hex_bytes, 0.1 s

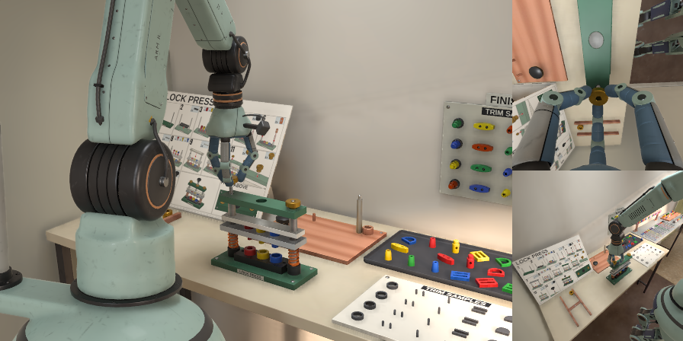R -64 420 1305, 0 100 -1, -94 0 -35, 23, tips 0 -18 146, 18 10 146, -16 10 146. Base. Camera 610, -1 30 95, 100 3 0

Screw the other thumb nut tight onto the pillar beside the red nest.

8017F98167F87F97FFF1A800800800800800800800800800800800800
